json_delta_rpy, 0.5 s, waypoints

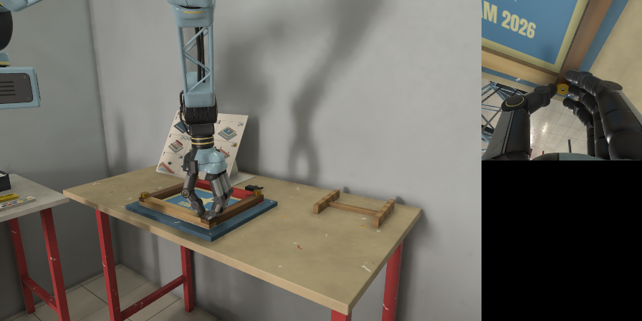R 534 -118 67, 1 -3 -100, 64 -77 3, 19, tips 0 -20 175, 30 14 176, 0 22 178, -30 14 176. Camera 168 -948 433, 48 84 -25, 86 -50 -2

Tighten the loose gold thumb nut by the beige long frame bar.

{"arm": {"position": {"x": 2.8, "y": 0.8, "z": 0.0}, "rotation": {"roll": 0.1, "pitch": -0.4, "yaw": -50.2}, "grip": 0.03, "thumb": {"thumb_x": 0.0, "thumb_y": 8.6, "thumb_z": -2.8}, "index": {"index_x": 0.0, "index_y": -1.7, "index_z": 0.0}, "middle": {"middle_x": 0.0, "middle_y": -11.0, "middle_z": -2.9}, "ring": {"ring_x": 0.0, "ring_y": -1.8, "ring_z": 0.0}}}
